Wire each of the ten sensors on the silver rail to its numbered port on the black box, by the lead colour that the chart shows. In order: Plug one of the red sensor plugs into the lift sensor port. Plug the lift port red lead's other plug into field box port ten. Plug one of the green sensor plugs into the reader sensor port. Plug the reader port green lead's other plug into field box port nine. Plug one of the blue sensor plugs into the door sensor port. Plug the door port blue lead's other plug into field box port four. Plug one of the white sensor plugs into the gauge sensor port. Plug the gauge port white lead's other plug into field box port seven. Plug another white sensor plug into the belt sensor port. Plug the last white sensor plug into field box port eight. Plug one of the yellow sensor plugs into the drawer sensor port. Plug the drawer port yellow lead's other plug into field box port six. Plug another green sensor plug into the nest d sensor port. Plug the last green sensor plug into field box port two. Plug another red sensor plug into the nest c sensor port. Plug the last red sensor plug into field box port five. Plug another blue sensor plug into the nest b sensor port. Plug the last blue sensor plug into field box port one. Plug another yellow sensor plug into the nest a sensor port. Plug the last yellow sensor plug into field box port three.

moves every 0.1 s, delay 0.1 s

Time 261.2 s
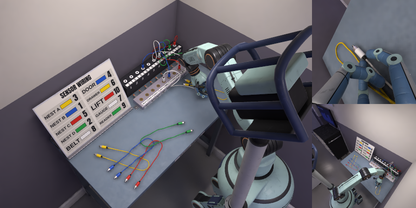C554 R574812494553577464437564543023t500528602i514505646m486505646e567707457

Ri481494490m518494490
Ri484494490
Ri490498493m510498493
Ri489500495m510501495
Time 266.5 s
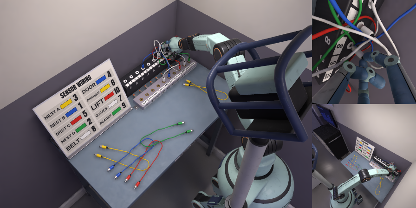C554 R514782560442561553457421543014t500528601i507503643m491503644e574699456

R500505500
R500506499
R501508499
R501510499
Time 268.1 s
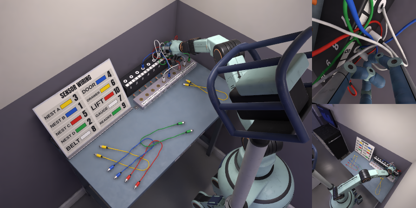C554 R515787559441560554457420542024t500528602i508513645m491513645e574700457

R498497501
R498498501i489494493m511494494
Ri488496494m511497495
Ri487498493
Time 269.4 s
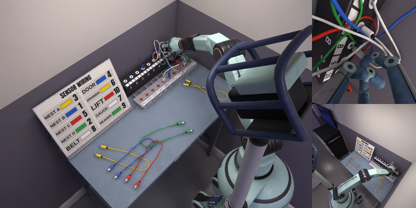C554 R514782559442561553457421543015t500528601i505505643m491505644e574698456

hold
hold
R500499499496500499500
R500498499491500499500
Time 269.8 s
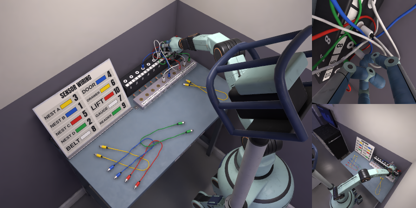C554 R514782559442561553456421543014t500528601i505505643m491505644e574698456

R500498500488500498500
R501499500487500497500
R501498500489500497500
R501499500493500498500
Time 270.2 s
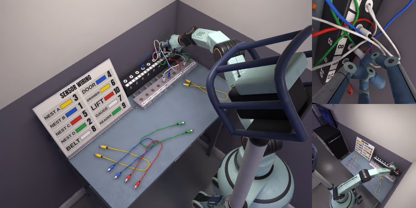C554 R514781559444571543454430555015t500528601i505505643m491505644e574701457

R501500500496500499500
hold
hold
hold
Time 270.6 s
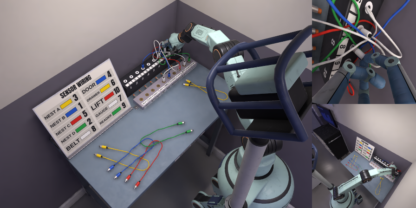C554 R514781559445575537453435560015t500528601i505505643m491505644e574703458

R499500500499500500500
R499500500498500499500
R499501500
R500503500
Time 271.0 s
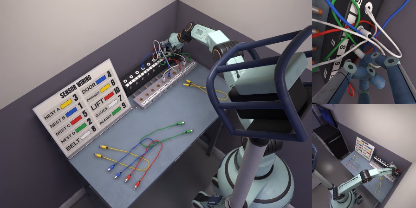C554 R514781558445575537453436561014t500528601i505505643m491505644e574703459

R500505500
R501505500
R501505500
R501505500
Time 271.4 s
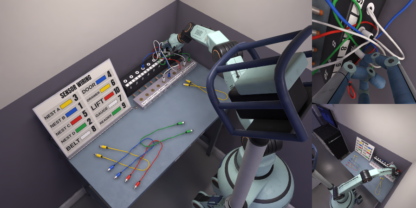C554 R514783558446576536452437561015t500528601i505505643m491505644e574704459

R501507499
R500508499t500500501
R500509499i488494492m512497494
R500510499t500500499i488492492m512495494
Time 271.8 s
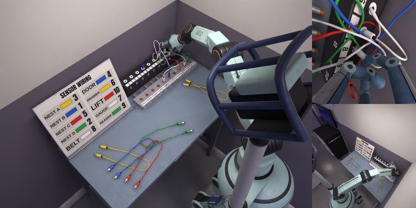C554 R515784559446575537452436561018t500528601i504509643m490508645e574704459

R501511498i489490491
R501511497i489488491m513492492
R501509499i490490493m513494493
R500505500
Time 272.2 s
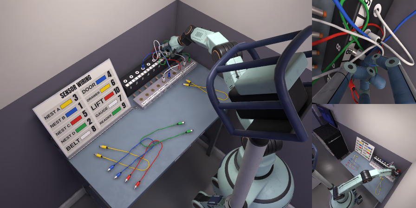C554 R515787558446576536452437561013t500528600i502505641m491505644e574705460

R501505499t500500501
R501505499
Rt500500502
hold
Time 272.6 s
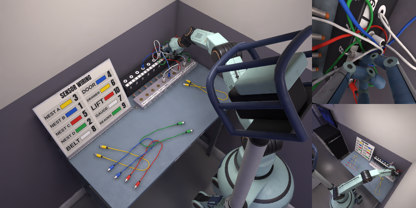C554 R515789558446576536452437561012t500528601i502504641m491503644e574706460

R500500500
Rt500500498i500498502m502502500
Ri513505506m494505503
Rm494505502
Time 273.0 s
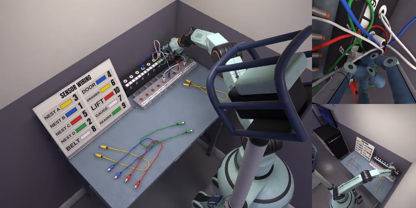C554 R515789558446576536452437561012t500528602i502504641m491504644e574706460

Ri513506504
Rt500500501i507503502
Ri503501501
Rt500500502
